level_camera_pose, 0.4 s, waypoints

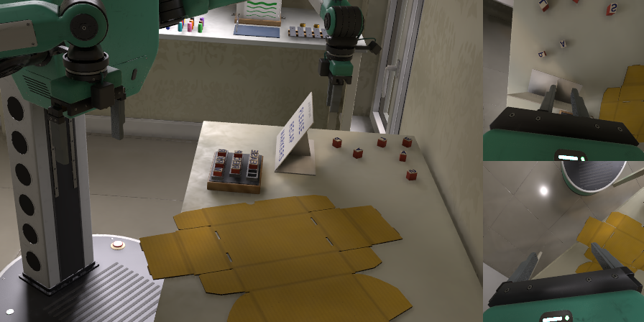R -223 480 947, 0 100 0, 59 0 81, 110. L 260 598 1462, 0 100 -1, 9 -1 -100, 31. Base. Camera 754, 3 47 88, 100 -6 0
R444620487500600500559500581110 L565650616500600499509499400031 B500500500

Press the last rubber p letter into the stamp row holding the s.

L575671636500600500552500415031
